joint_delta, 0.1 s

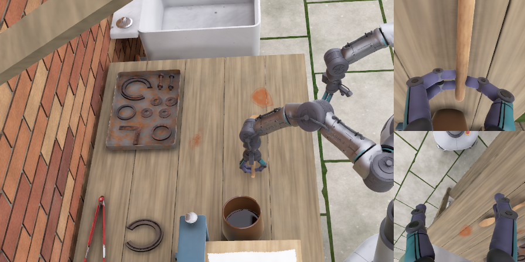R joints 137 -3 46 87 -31 -62 -36, 326 8 192, 0 0 -100, 0 100 0, 83, tips 0 -50 96, 8 49 97, -8 49 97. L joints 105 -5 -34 65 35 -54 11, 404 290 35, -9 11 -99, -76 -65 0, 8, tips 0 11 83, 8 -9 84, -8 -8 84. Torso joints 322. Camera -475 1110 1680, 53 -38 -76, -67 -73 -10

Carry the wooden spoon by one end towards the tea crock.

L583501504553494480473492t500495498i500503498m500505498
